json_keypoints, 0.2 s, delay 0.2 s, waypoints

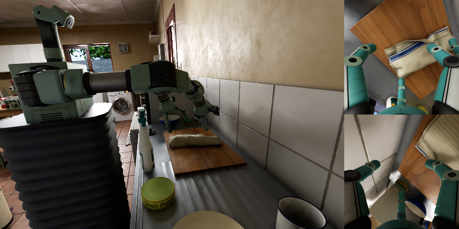R 705 12 124, 49 41 -77, -87 24 -43, 106, tips 0 -60 146, 55 32 145, -52 30 146. L 522 50 110, 32 3 -95, 93 -18 31, 120, tips 0 68 147, 59 -34 147, -59 -34 147. Base. Camera 317 -786 407, 22 94 -27, 97 -24 -7
{"right": {"points": [646.6, -37.6, 215.9, 760.4, -2.8, 151.0, 650.6, 26.9, 96.7], "thumb": [0.0, -59.5, 146.5], "index": [55.2, 31.9, 145.5], "middle": [-51.9, 29.7, 146.3]}, "left": {"points": [483.2, 46.2, 223.7, 586.9, 37.3, 131.9, 456.6, 62.6, 88.5], "thumb": [0.0, 67.9, 146.6], "index": [58.7, -33.7, 146.9], "middle": [-58.9, -34.0, 146.6]}, "base": [0.0, 0.0, 0.000]}

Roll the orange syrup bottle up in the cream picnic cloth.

{"right": {"points": [620.0, -105.6, 260.7, 730.1, -82.5, 185.7, 619.4, -57.6, 134.3], "thumb": [0.0, -59.7, 146.5], "index": [52.7, 30.4, 146.2], "middle": [-52.0, 30.1, 146.1]}, "left": {"points": [499.9, 40.4, 226.5, 591.7, -2.0, 131.3, 476.1, 66.3, 92.1], "thumb": [0.0, 68.3, 146.6], "index": [59.1, -33.8, 146.9], "middle": [-59.0, -34.4, 147.0]}, "base": [-0.3, -0.3, 0.000]}
